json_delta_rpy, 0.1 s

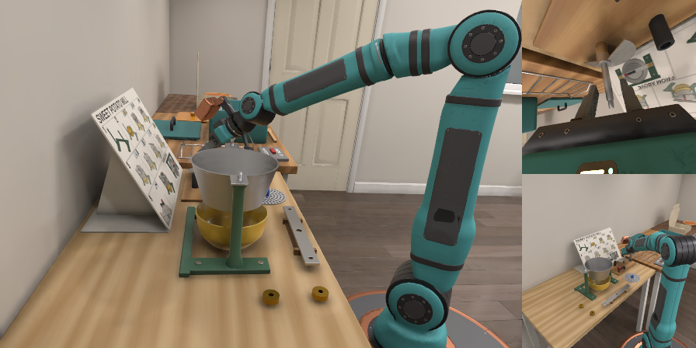R 620 -382 95, 64 -35 -68, 48 88 0, 40. Camera 575 724 425, -11 -93 -34, -99 9 8

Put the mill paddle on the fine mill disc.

{"arm": {"position": {"x": -0.6, "y": 0.5, "z": -0.4}, "grip": 0.00}}
